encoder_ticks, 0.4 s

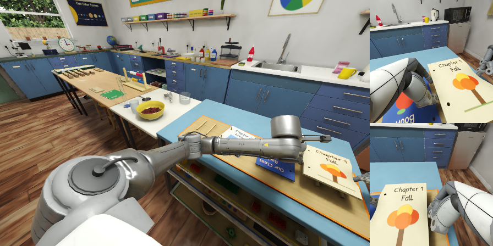R joints 75 76 -77 93 -94 47 -109, 679 -277 66, 0 50 -87, 90 -37 -21, 0, tips 22 48 87, 19 51 134, 6 47 81, -11 36 72. L joints 58 18 -50 101 29 -79 87, 681 -120 66, 2 -50 -87, -100 -3 0, 18, tips 15 -26 134, 16 -75 135, 7 -47 80, -10 -35 73. Torso joints 575. Base. Camera 124 51 488, 63 50 -59, 62 -78 0
2905,2913,1167,3102,976,2586,810,0,22,48,87,19,51,134,6,47,81,-11,36,72,2712,2248,1484,3192,2379,1149,3037,18,15,-26,134,16,-75,135,7,-47,80,-10,-35,73,575,0,0,2048

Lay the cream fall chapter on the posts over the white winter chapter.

2964,2816,1156,3159,849,2656,1043,0,23,48,86,19,51,134,6,47,81,-11,36,72,2656,2368,1540,3280,2458,1173,2959,18,14,-26,134,16,-75,135,7,-47,80,-10,-35,73,575,0,0,2048
